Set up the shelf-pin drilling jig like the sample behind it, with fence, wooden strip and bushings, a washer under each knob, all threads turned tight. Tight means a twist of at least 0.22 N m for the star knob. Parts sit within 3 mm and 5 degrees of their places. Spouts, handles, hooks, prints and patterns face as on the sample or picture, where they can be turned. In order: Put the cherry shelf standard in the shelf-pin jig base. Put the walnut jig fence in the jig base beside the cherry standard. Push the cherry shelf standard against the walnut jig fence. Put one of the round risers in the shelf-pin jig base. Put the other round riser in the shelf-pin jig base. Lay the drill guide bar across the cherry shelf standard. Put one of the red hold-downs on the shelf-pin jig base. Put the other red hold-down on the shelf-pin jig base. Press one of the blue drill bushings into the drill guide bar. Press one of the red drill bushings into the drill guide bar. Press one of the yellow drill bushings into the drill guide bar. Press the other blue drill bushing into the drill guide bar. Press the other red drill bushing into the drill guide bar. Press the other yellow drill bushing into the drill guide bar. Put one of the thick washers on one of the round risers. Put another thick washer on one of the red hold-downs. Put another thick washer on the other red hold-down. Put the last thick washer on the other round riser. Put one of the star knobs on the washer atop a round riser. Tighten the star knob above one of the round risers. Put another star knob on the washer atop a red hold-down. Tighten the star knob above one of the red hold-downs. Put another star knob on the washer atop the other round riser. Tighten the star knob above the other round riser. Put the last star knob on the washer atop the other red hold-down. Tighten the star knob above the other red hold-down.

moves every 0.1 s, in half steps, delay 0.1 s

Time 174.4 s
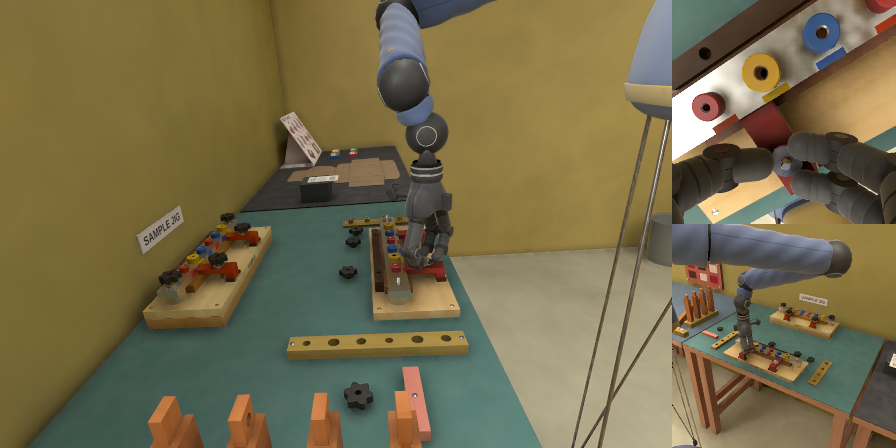C521 R537592426498600499563502578011t500481659i515512660m485516660e545463526

R501506496
hold
R501498498t500503498
Ri500498500
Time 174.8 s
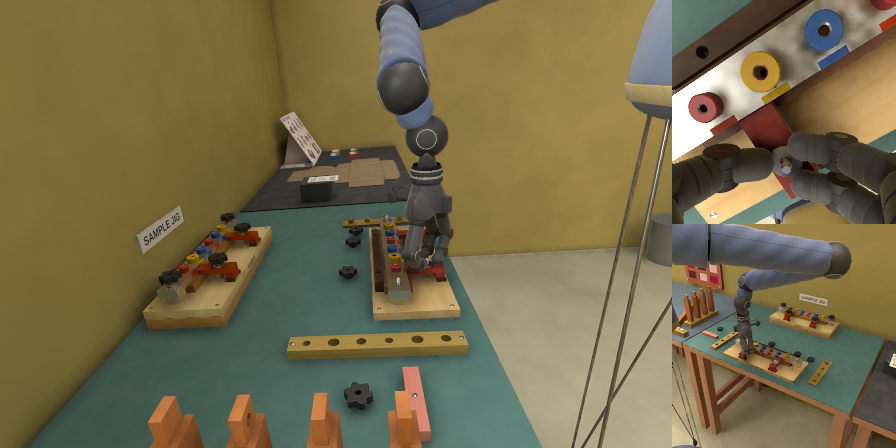C521 R537593426498600499563502578011t500481658i515512660m485516659e545464526

hold
hold
hold
hold
R501496498t500502499m500499500
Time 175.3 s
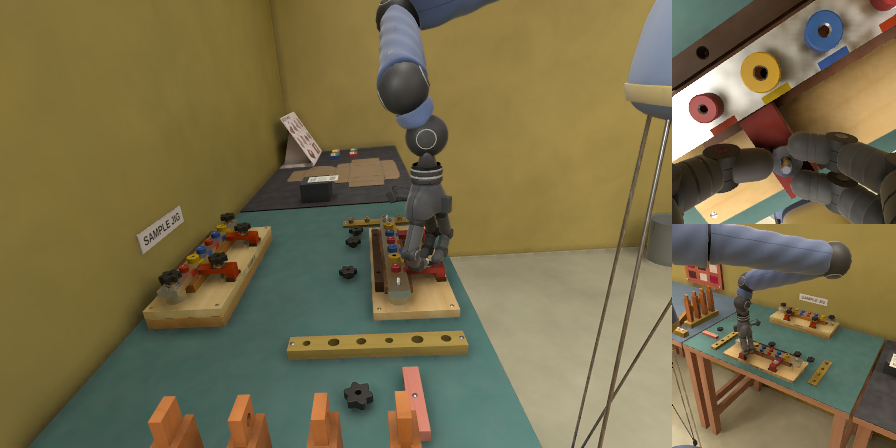C521 R537592426498600499563502578011t500481658i515512660m485516660e545464526

Rt500501500i500499500m500499500
Rt500498500i500501500m500501500
Rt500497500i500503500m500503500
Rt500495500i500505500m500505500
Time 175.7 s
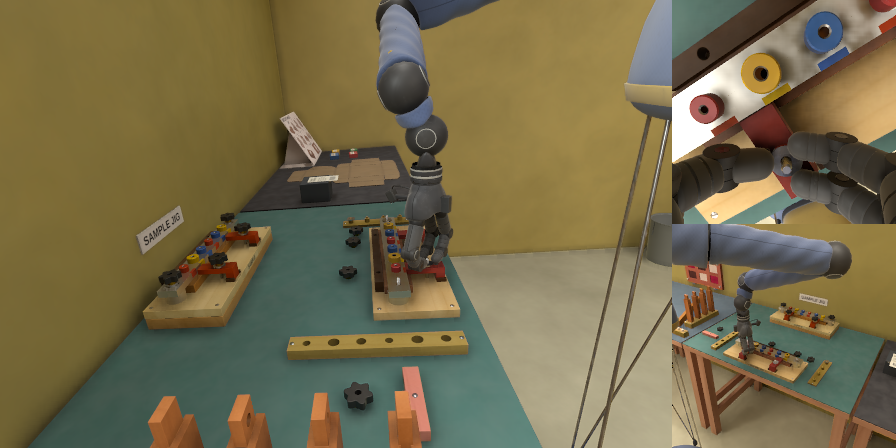C521 R537592426498600499563502578011t500481659i515512661m485516660e545464526

Ri500509500m500505500
Rt500498500m500503500
hold
R503494499
